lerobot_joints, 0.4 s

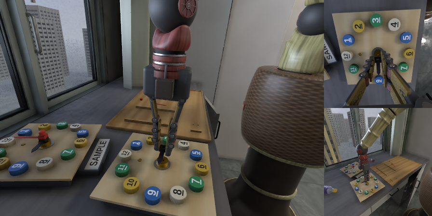R joints -54 34 30 75 0 40 -47, 410 530 107, 0 0 -100, -98 -21 0, 16. Torso joints 263. Base. Camera 300 835 334, 34 -86 -39, -92 -38 5
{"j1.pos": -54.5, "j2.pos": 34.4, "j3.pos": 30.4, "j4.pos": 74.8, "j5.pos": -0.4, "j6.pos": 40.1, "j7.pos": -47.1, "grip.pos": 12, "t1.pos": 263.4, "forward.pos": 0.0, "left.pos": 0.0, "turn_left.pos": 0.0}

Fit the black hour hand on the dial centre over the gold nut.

{"j1.pos": -54.5, "j2.pos": 35.6, "j3.pos": 30.7, "j4.pos": 74.2, "j5.pos": -0.4, "j6.pos": 39.3, "j7.pos": -47.0, "grip.pos": 0, "t1.pos": 263.4, "forward.pos": 0.0, "left.pos": 0.0, "turn_left.pos": 0.0}
